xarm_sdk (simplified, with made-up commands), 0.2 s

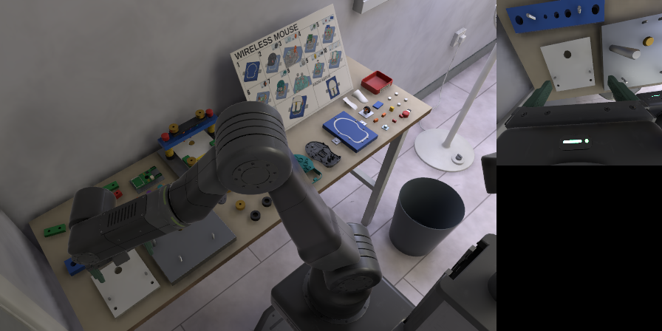R 385 383 94, 0 -1 -100, -8 -100 1, 110. Base. Camera -125 396 945, 51 -38 -77, -62 -79 -2
arm.set_servo_cartesian([385.3, 383.2, 93.8, 179.6, -0.2, -4.5])
arm.set_gripper_position(849)
base.move(0.0, 0.0, 0.0)

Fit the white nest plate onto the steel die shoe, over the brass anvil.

arm.set_servo_cartesian([376.1, 403.1, 66.0, 179.8, 0.2, 0.5])
base.move(0.1, -0.1, 0.0)
